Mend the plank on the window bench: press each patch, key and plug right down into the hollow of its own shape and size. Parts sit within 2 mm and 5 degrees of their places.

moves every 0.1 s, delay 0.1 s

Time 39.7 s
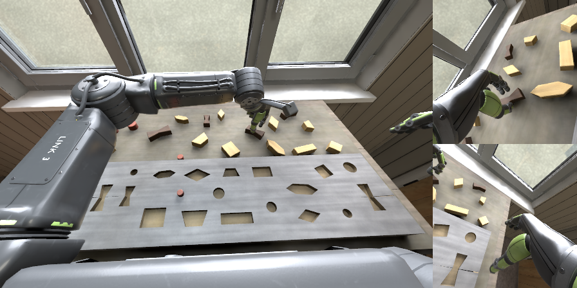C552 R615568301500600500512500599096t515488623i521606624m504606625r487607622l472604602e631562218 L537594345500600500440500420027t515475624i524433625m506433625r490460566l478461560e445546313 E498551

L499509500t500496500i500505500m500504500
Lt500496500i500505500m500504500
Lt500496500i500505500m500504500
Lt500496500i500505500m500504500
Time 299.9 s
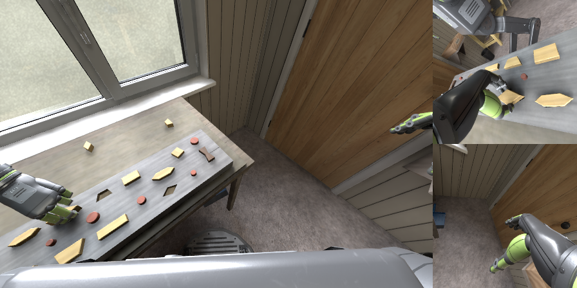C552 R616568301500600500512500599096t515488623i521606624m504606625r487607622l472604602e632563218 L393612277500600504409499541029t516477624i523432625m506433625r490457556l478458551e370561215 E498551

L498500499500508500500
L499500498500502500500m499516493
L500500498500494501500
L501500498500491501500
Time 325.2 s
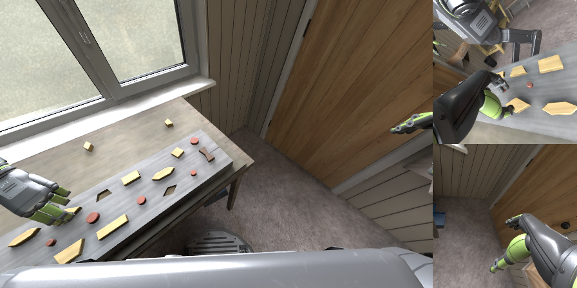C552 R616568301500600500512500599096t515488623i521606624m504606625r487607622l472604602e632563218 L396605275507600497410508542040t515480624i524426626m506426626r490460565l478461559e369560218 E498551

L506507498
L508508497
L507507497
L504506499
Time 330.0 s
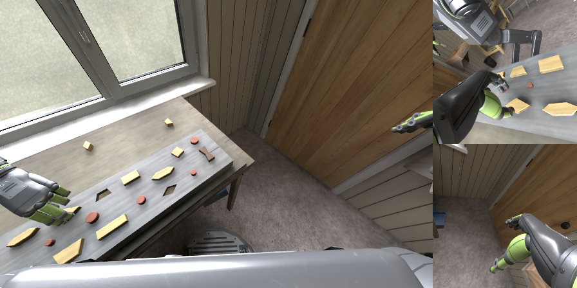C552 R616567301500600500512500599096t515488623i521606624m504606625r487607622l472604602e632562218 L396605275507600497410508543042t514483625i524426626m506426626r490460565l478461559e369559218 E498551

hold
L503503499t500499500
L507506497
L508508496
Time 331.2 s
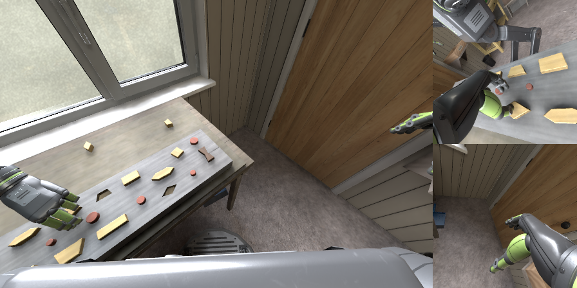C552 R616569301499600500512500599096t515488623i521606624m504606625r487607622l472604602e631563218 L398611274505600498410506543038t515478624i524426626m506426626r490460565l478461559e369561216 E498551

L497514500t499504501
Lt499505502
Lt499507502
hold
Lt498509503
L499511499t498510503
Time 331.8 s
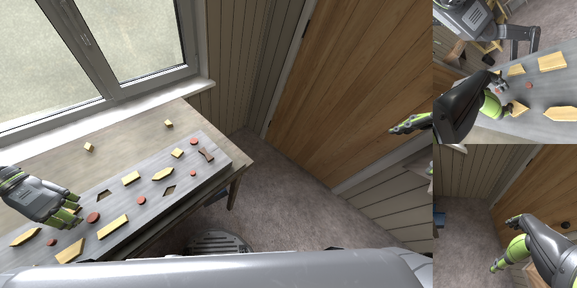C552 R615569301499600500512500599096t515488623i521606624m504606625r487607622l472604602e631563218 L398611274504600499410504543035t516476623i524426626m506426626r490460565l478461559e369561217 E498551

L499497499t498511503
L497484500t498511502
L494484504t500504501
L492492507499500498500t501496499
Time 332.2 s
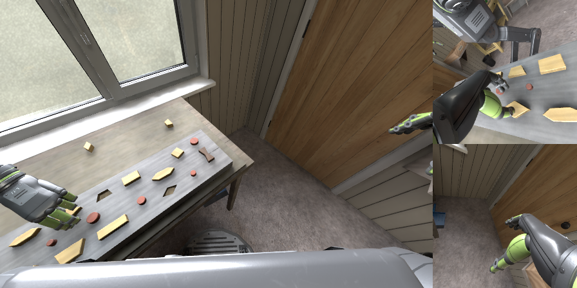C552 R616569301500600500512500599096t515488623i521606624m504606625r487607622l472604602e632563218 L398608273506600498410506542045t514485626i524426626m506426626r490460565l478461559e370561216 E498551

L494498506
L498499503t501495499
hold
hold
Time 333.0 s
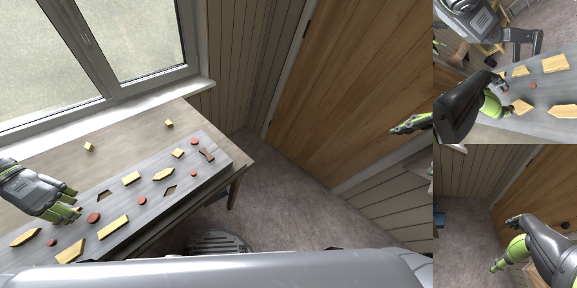C552 R616569301500600500512500599096t515488623i521606624m504606625r487607622l472604602e631563217 L400608276507600497410508543040t515480625i524426626m506426626r490460565l478461559e369560219 E498551

L509506503
L503506502
L499506501
L498506501
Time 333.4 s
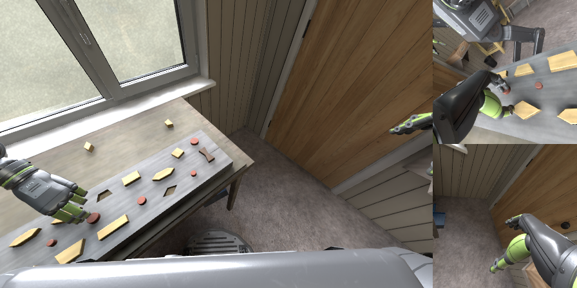C552 R616569301500600500512500599096t515488623i521606624m504606625r487607622l472604602e631563217 L403610277507600497410508543040t515480625i524426626m506426626r490460565l478461559e368559220 E498551

L499506501
L499508500500500500500t500501500
L499509500
L498510500t499502500
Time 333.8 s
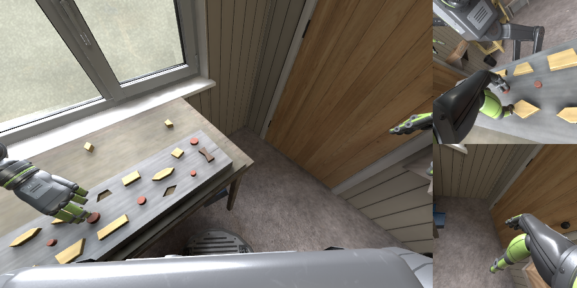C552 R616569301499600500512500599096t515488623i521606624m504606625r487607622l472604602e631563218 L402611277506600498410506543039t515479624i524426626m506426626r490460565l478461559e368559221 E498551

hold
hold
hold
L499495500t499507502i500498500m500498500e500503498
L497484503499498498500t499508502e500503499
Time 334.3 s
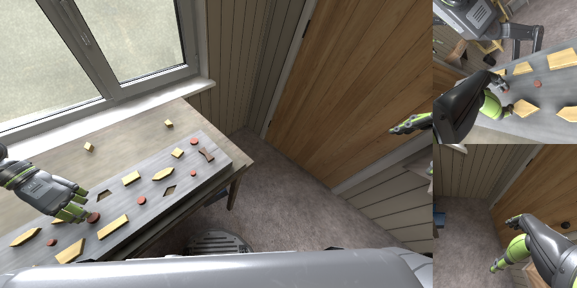C552 R616569301499600500512500599096t515488623i521606624m504606625r487607622l472604602e631563218 L402611277505600498410506543038t515479624i524426626m506426626r490460565l478461559e368559221 E498551

L486484522500486499500t500503501e499500507
L476492543500473500500t500499500e497494514
L471497552499467501500e498494519
L470498553500465502500e497493519
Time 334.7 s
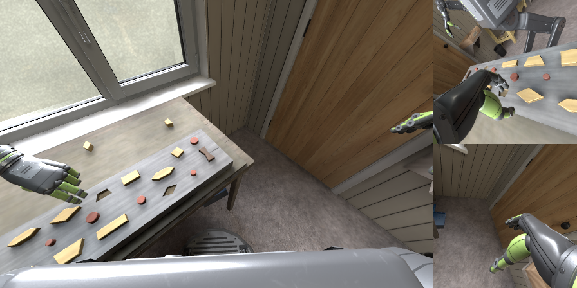C552 R616568301500600500512500599096t515488623i521606624m504606625r487607622l472604602e632563218 L395605289506600499402507516046t515484625i524424626m506424626r490460565l478461559e368558223 E498551

L470498553500465502500e498491519
L470498553500466502500
L470497554500466502500
L471498554500465502500
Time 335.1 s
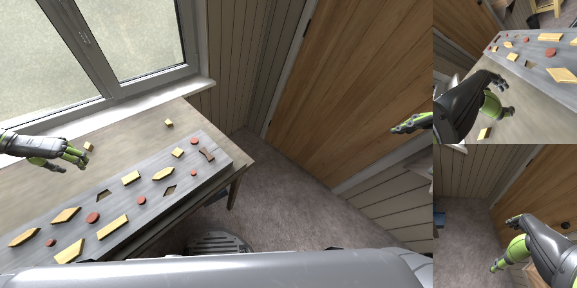C552 R616568301500600500512500599096t515488623i521606624m504606625r487607622l472604602e632563218 L382605312504600501406504465045t515484625i524424626m506424626r490460565l478461559e367554233 E498551

L471499553500465502500
L471500552499466502500
L473504548499469502500
L477509542500474502500e506493527
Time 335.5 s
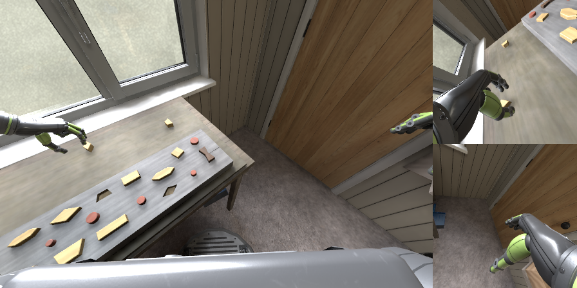C552 R616568301500600500512500599096t515488623i521606624m504606625r487607622l472604602e632563218 L369605335502600500436501423045t515484625i524424626m506424626r490460565l478461559e368551245 E498551

L485514529501482502500e505494519
L492517516501489502500e502500513
L496514506
L499509502
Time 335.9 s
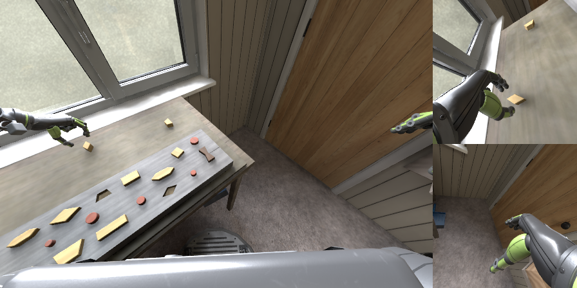C552 R616568301500600500512500599096t515488623i521606624m504606625r487607622l472604602e632563218 L363611345500600500456500410045t515484625i524424626m506424626r490460565l478461559e369549254 E498551

hold
hold
hold
hold
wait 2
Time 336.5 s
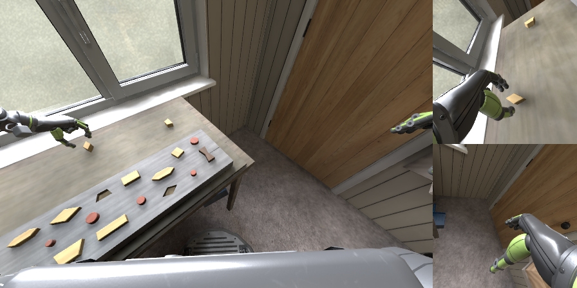C552 R616568301500600500512500599096t515488623i521606624m504606625r487607622l472604602e632563218 L363613346500600501456500410045t515484625i524424626m506424626r490460565l478461559e370549255 E498551

L500500499
hold
L501499500
L501499500
hold
L500500500t500493500i500506500m500506500
L500505501
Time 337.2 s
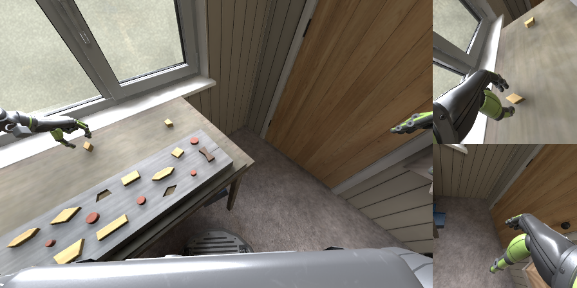C552 R616568301500600500512500599096t515488623i521606624m504606625r487607622l472604602e632563218 L363613345500600501456500410045t515484625i524424626m506424626r490460565l478461559e370550254 E498551

L500511501t500494499i500507499m500506499
L500515501t500494499i500507499m500506499
L500515501500501500500t500495500i500506500m500505500
L501513501m500504500
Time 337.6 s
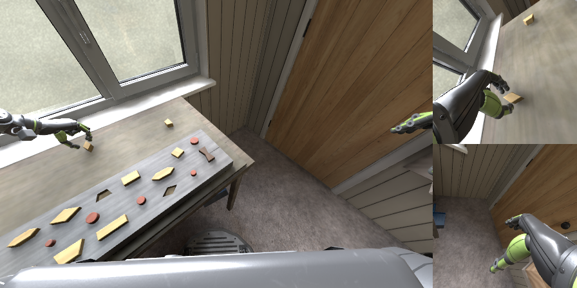C552 R616568301500600500512500599096t515488623i521606624m504606625r487607622l472604602e632563218 L363617346500600501456500410029t515476624i524432625m506431625r490460565l478461559e370551256 E498551

L501509500t500496500i500504500m500504500
L500504500t500500499i500500499m500505500
Lt501493498i500504499m500502499
Lt502480494i499510497m500507497r500500498l500500498
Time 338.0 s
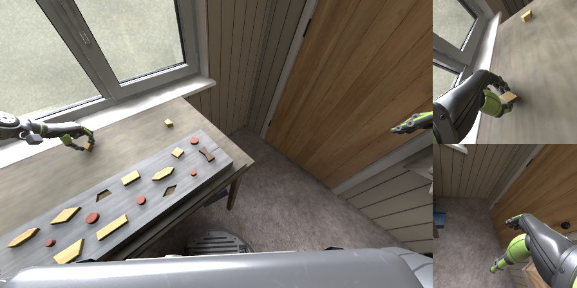C552 R616568301500600500512500599096t515488623i521606624m504606625r487607622l472604602e632563218 L363621346500600501455500411023t515474625i524435625m506435625r490460565l478461559e370552257 E498551

Lt504467488i498515495m500512494r500500497l501500497
L500499500t504465486i497517494m499515493
L500495500r500500497l501499497
L500488500r500500497
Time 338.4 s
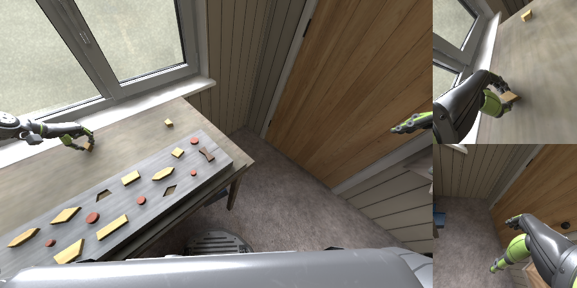C552 R616568301500600500512500599096t515488623i521606624m504606625r487607622l472604602e632563218 L363621346500600500455500411020t515471624i524436625m506436625r490460563l479461557e370552257 E498551

L501476500i498518494l500500498
L505467498500501500500r500500497l500500498
L515465493499506500500
L526468487499511499500r500499497l500499498
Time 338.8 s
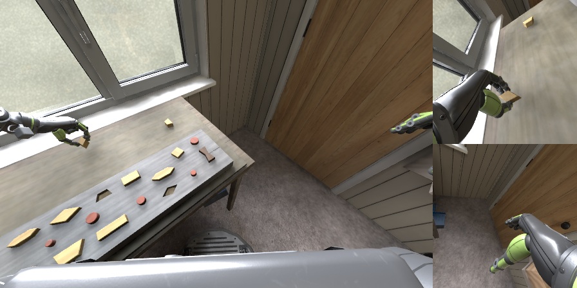C552 R616568301500600500512500599096t515488623i521606624m504606625r487607622l472604602e632563218 L364612345500600501454500411020t515471624i524436625m505436625r490460560l479460554e370550254 E498551

L538478481500515499500
L547488477500518500500
L552495475500520500500r499499499l500499499
L554499474499521500500
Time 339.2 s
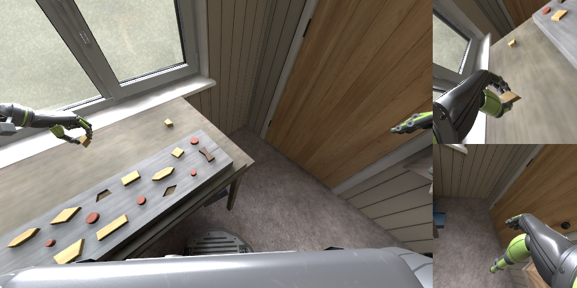C552 R616568301500600500512500599096t515488623i521606624m504606625r487607622l472604602e632563218 L379602338500600500436500423020t515471624i525436625m505436625r490459557l478459552e368550247 E498551

L555501473499522500500
L555501473499522499500r500498499l500500499e501499496
L554501474500522499500e501498500
L554501474500521499500e502496504
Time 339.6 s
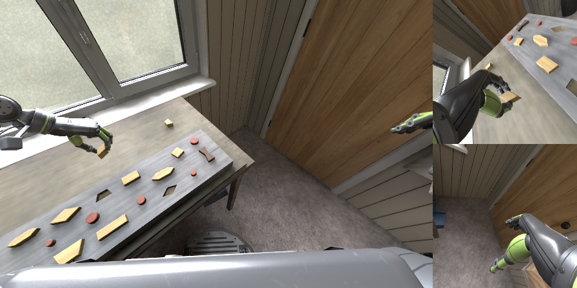C552 R616568301500600500512500599096t515488623i521606624m504606625r487607622l472604602e632563218 L403602326499600500415499447020t515471624i525437625m505436625r490458556l478458551e367551243 E498551

L554501473499521499500
L554500474499522499500
L554501474499522499500
L554500474500521499500
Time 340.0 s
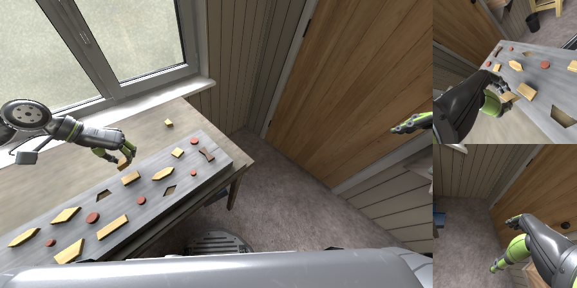C552 R616568301500600500512500599096t515488623i521606624m504606625r487607622l472604602e632563218 L427603314499600500402499478020t515471624i525437625m505436625r490456556l478458551e368549246 E498551

L553500474500520499500
L551501475500520499500e511487534
L545504478500518499500
L538506481500515500500
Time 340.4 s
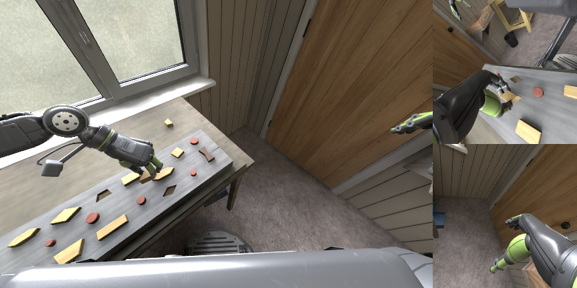C552 R616568301500600500512500599096t515488623i521606624m504606625r487607622l472604602e631563218 L450603302500600500400500510020t515471624i525437625m505436625r490456556l478458551e371545259 E498551

L527509486500511499500
L516511492500507499500
L507509497
L501506499i496518493m500516493
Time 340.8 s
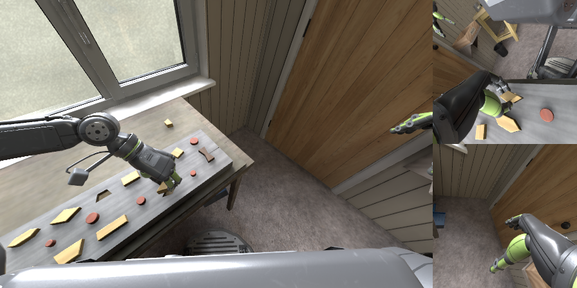C552 R616569301500600500512500599096t515488623i521606624m504606625r487607622l472604602e631563217 L462606296500600500403500526020t515471624i525437625m505436625r490456556l478458551e376543271 E498551

L499503500500500499500
hold
hold
hold
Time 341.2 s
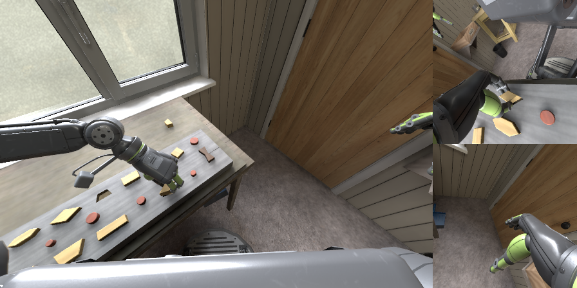C552 R616568301500600500512500599096t515488623i521606624m504606625r487607622l472604602e631563217 L464609296500600500404500528020t515471624i523436625m506436625r490456556l478458551e377544272 E498551

hold
hold
L498500501
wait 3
L500502501499500499500
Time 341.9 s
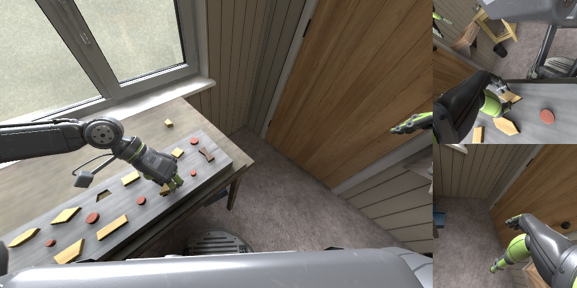C552 R616568301500600500512500599096t515488623i521606624m504606625r487607622l472604602e631563217 L463609296500600500404500528020t515471624i523436625m506436625r490456556l478458551e376544271 E498551

L500505501
L500506501
L499506500500500499500
L499506500
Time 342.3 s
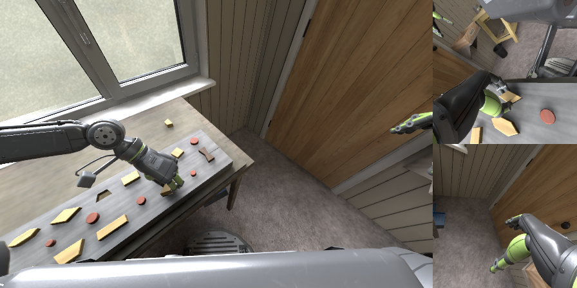C552 R616568301500600500512500599096t515488623i521606624m504606625r487607622l472604602e631563217 L464611296501600499404501528020t515471624i523436625m506436625r490456556l478458551e377545272 E498551

L499507500e502499502
L499507500
L499507500
L499507500
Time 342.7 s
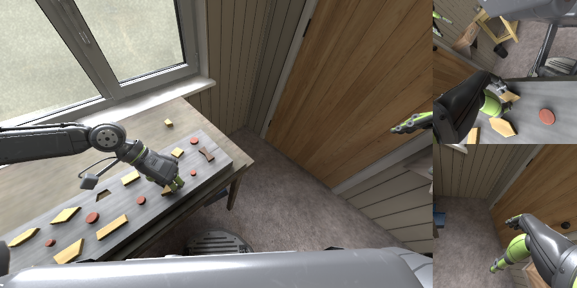C552 R616568301500600500512500599096t515488623i521606624m504606625r487607622l472604602e631563218 L464613296502600500404502528020t515471624i523437625m506436625r490456556l478458551e377545272 E498551

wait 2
L499504500t502475491i499514495m500511495
L499503500t501491498i500505499m500504499
L499501500t500501500i500499500m500499500
L499499500t500503500i499497500m500497500
L499493500t500504500i499495500m500495500
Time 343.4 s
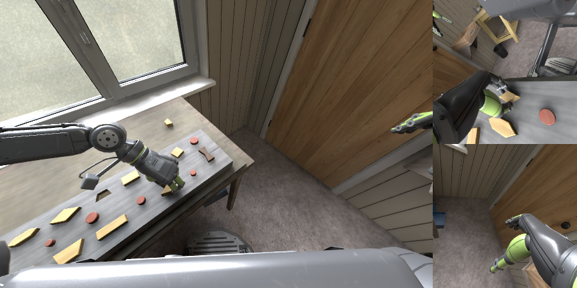C552 R616568301500600500512500599096t515488623i521606624m504606625r487607622l472604602e631563218 L464613296502600500404502528022t515473624i523436625m506435625r490456556l478458551e377545273 E498551

L498486500
L495485500500500502500i500498500m500498500r500501501l500501501
L492488501500500504500i501499500r500501502
L488494501500501505500r500501505l500501504
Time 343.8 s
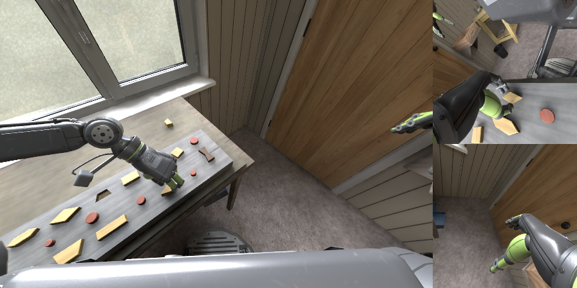C552 R616568301500600500512500599096t515488623i521606624m504606625r487607622l472604602e631563218 L463609296502600499404502528030t515476624i522431625m506431625r490457556l478458551e376543271 E498551

L486500502500501506500m500499500r500503505l501501503
L491505501500500504500r500502506l501501506
L497509500r500501505
L499511500l501501504
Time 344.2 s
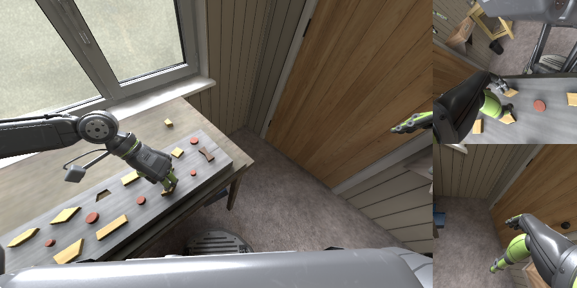C552 R616568301500600500512500599096t515488623i521606624m504606625r487607622l472604602e631563218 L458608297494600500404494528031t514477624i523431625m506430625r490460562l478460555e376542270 E498551

L499514501r500500502l500500502
L499516501500500501500i501497501
L499516501m501497502e503501506
L497515502i501494502
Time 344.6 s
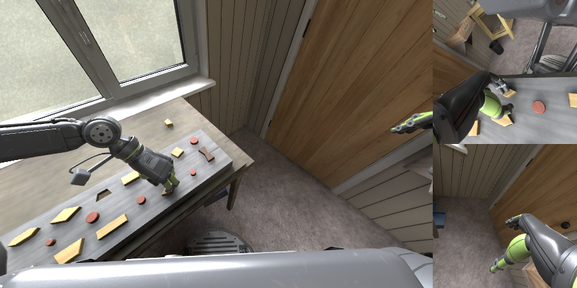C552 R616568301499600500512500599096t515488623i521606624m504606625r487607622l472604602e631563218 L459611297495600499404495528028t514477624i523434624m506433624r490460566l478461559e376544271 E498551

Li501492503m501494503
Li501491504m501493504
Li500490504m501492504
L496512502t501506500i500482503m501484504
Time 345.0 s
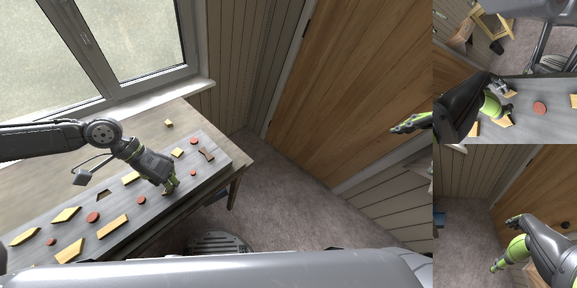C552 R616569301499600500512500599096t515488623i521606624m504606625r487607622l472604602e631563218 L459611297495600499404496528027t514477624i524436623m506435623r490460566l478461559e376544272 E498551

L496499501i500479502m500482503
L496484504500499502500t500505500i500478502m500481503
L496477518500494498500i500489500m500487501
L493477535501488495500i500505499m500502499
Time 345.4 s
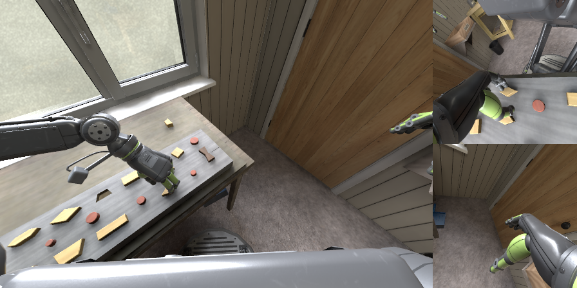C552 R616568301500600500512500599096t515488623i521606624m504606625r487607622l472604602e632563218 L458608297494600499404495528050t515482624i524416626m507418627r490460566l478461559e376542270 E498551

L489486548501484496500i500509499m500508498e502495502
L487495556501481498500i500508500m500508499e506495510
L487499561501479500500e509498516
L488501563500478500500m500502500e512498520
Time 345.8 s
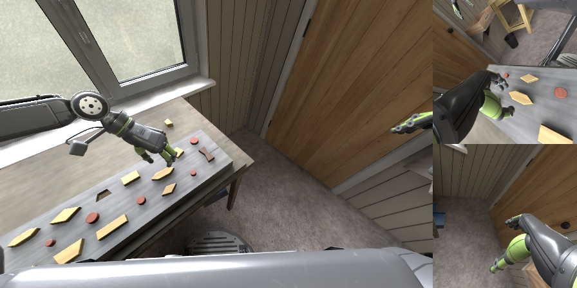C552 R616568301500600500512500599096t515488623i521606624m504606625r487607622l472604602e631563218 L454602317500600499400500505046t515483624i524422625m507422625r490460566l478461559e377541271 E498551

L488501562500478500500e514496521
L487500562501478500500e516498523
L487500562501478500500e518498524
L488501561501479500500e521497525
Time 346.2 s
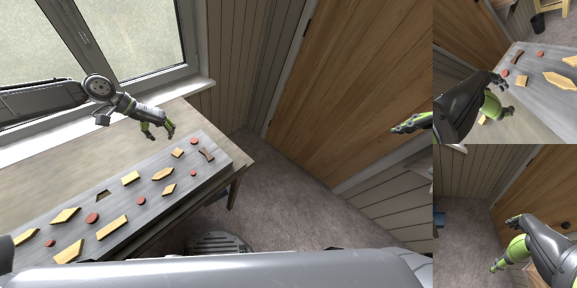C552 R616568301500600500512500599096t515488623i521606624m504606625r487607622l472604602e631563217 L449602344500600499404500472044t515483624i523424626m506424625r490460566l478461559e382540280 E498551

L488503559501479501500
L489505556501480501500
L490510548501483500500
L492515537501487500500
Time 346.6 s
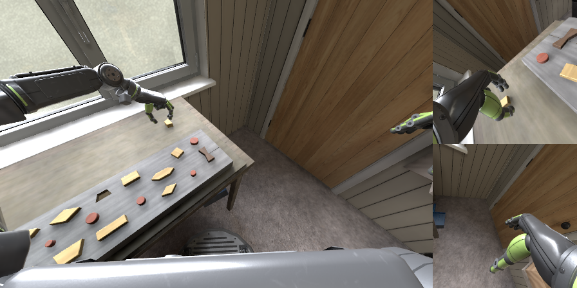C552 R616568301500600500512500599096t515488623i521606624m504606625r487607622l472604602e631563217 L444603370500600499417499444044t515483624i523424626m506424625r490460566l478461559e392541291 E498551

L495517522501492500500
L498517510501496500500e508507507
L499512503
L499507499
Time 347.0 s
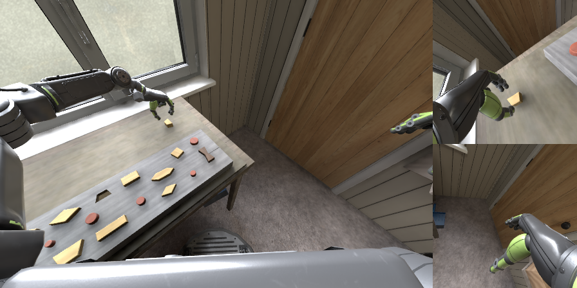C552 R616568301500600500512500599096t515488623i521606624m504606625r487607622l472604602e631563217 L442611381501600499426500433044t515483624i523424626m506424625r490460566l478461559e399545297 E498551

hold
hold
hold
hold
hold
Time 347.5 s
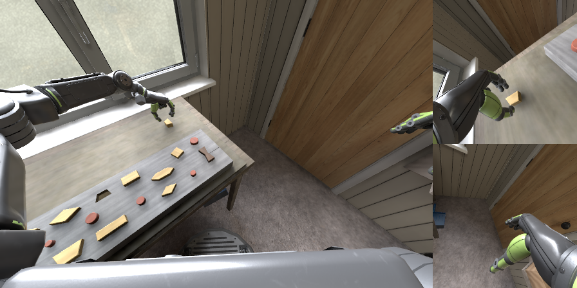C552 R616568301500600500512500599096t515488623i521606624m504606625r487607622l472604602e631563217 L441612381500600500426500433044t515483624i523424626m506424625r490460566l478461559e399546298 E498551

L500499498
hold
hold
hold
L499505500501501500500t500495500i500506500m500505500
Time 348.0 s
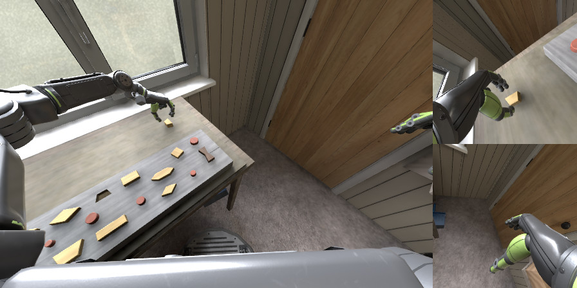C552 R616568301500600500512500599096t515488623i521606624m504606625r487607622l472604602e631563217 L442612381500600500426500433044t515483624i523424626m506424625r490460566l478461559e399546297 E498551

L499511500
L500515500500501500500i500507500m500505500
L500514500t500496500i500507500m500505500
L499513499t500496500i500507500m500505500
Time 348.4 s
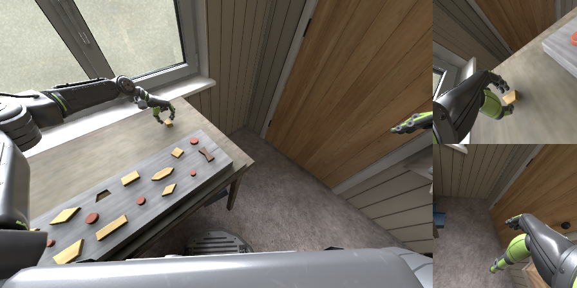C552 R616568301500600500512500599096t515488623i521606624m504606625r487607622l472604602e631563217 L442618381500600500425500434033t515478624i523431626m506429625r490460566l478461559e399549298 E498551

L499509499t500496500i500507500m500505500
Lt500496500i500507499m500505500
L500500500t500495500i500507499m500505500
Lt500501500i500501499m500505500
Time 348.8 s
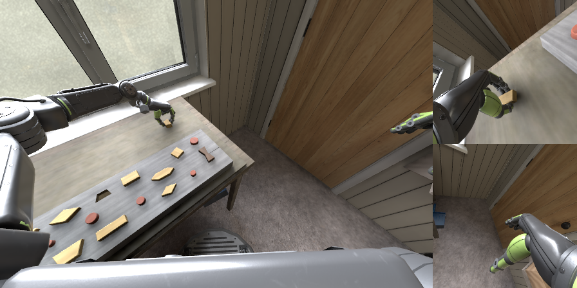C552 R616568301500600500512500599096t515488623i521606624m504606625r487607622l472604602e631563217 L442621381500600500425500434023t515475625i524438626m506435625r490460566l478461559e399551298 E498551

Lt500497499i500502499m500501499
L499498499t502484496i499507498m499505498r500500499l501500499
L499493499t503471491i498513496m499510495r500500497l501500497
L499485499t504464486i497518493m499515493
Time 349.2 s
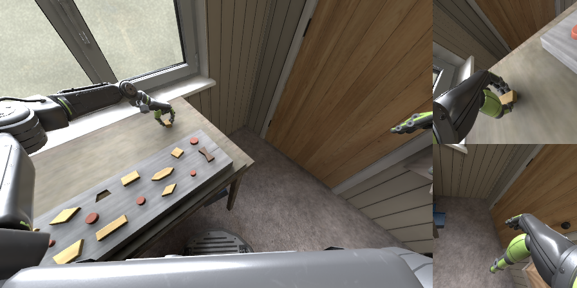C552 R616568301500600500512500599096t515488623i521606624m504606625r487607622l472604602e631563217 L442621381500600500425500434021t515474624i524439626m506437625r490460565l479461559e400551298 E498551

L499473497500501500500m499516492r500500497l501500497e497484497
L497464493500503500500i496520492m499517492r500500497l501500498e494479494
L492463480500510500500l500500498e485482486
L487470464499518500500r500500497l500500498e476491478
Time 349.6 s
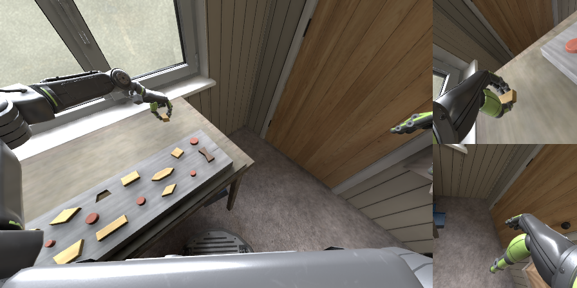C552 R616568301500600500512500599096t515488623i521606624m504606625r487607622l472604602e631563217 L441609379500600500422500437019t515472624i524439626m505437625r490460561l479461555e398545297 E498551

L482482452499524500500e472496473
L479492444500529500500m500516493r500499497l500499498e471502471
L478498440500531499500e472506469
L478500439499531499500e476505470
